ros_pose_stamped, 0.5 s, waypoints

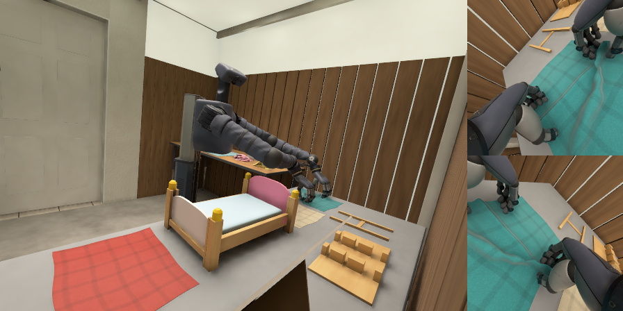R 580 23 15, 0 -1 -100, 94 -34 1, 21, tips 16 31 123, 21 64 125, 4 71 125, -12 64 122, -28 66 110. L 683 170 15, 1 -1 -100, -64 77 -1, 57, tips 15 -9 124, 21 -81 125, 4 -82 126, -13 -81 122, -28 -82 110. Base. Camera 376 -1168 390, -18 97 -16, 97 20 13
right_pose: {position: {x: 0.5801, y: 0.0227, z: 0.0146}, orientation: {x: 0.818, y: 0.576, z: 0.000, w: 0.004}}
right_gripper: {position: 0.0212}
right_thumb: {thumb_x: 0.0156, thumb_y: 0.0312, thumb_z: 0.1229}
right_index: {index_x: 0.0213, index_y: 0.0641, index_z: 0.1248}
right_middle: {middle_x: 0.0036, middle_y: 0.0707, middle_z: 0.1249}
right_ring: {ring_x: -0.0123, ring_y: 0.0639, ring_z: 0.1218}
right_little: {little_x: -0.0280, little_y: 0.0665, little_z: 0.1095}
left_pose: {position: {x: 0.6830, y: 0.1699, z: 0.0151}, orientation: {x: -0.342, y: 0.940, z: -0.005, w: 0.004}}
left_gripper: {position: 0.0571}
left_thumb: {thumb_x: 0.0149, thumb_y: -0.0092, thumb_z: 0.1240}
left_index: {index_x: 0.0212, index_y: -0.0809, index_z: 0.1254}
left_middle: {middle_x: 0.0043, middle_y: -0.0816, middle_z: 0.1256}
left_ring: {ring_x: -0.0127, ring_y: -0.0806, ring_z: 0.1218}
left_little: {little_x: -0.0278, little_y: -0.0825, little_z: 0.1095}
base: {forward: 0.0000, left: 0.0000, turn_left: 0.000}

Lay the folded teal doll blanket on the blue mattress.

right_pose: {position: {x: 0.5806, y: 0.0228, z: 0.0151}, orientation: {x: 0.817, y: 0.575, z: -0.018, w: -0.023}}
right_gripper: {position: 0.0238}
right_thumb: {thumb_x: 0.0155, thumb_y: 0.0280, thumb_z: 0.1240}
right_index: {index_x: 0.0202, index_y: 0.0639, index_z: 0.1248}
right_middle: {middle_x: 0.0036, middle_y: 0.0706, middle_z: 0.1249}
right_ring: {ring_x: -0.0123, ring_y: 0.0625, ring_z: 0.1218}
right_little: {little_x: -0.0275, little_y: 0.0651, little_z: 0.1095}
left_pose: {position: {x: 0.6837, y: 0.1700, z: 0.0139}, orientation: {x: -0.342, y: 0.940, z: -0.005, w: 0.003}}
left_gripper: {position: 0.0543}
left_thumb: {thumb_x: 0.0148, thumb_y: -0.0118, thumb_z: 0.1247}
left_index: {index_x: 0.0212, index_y: -0.0800, index_z: 0.1254}
left_middle: {middle_x: 0.0036, middle_y: -0.0812, middle_z: 0.1254}
left_ring: {ring_x: -0.0126, ring_y: -0.0808, ring_z: 0.1218}
left_little: {little_x: -0.0277, little_y: -0.0832, little_z: 0.1095}
base: {forward: 0.0001, left: 0.0000, turn_left: 0.000}
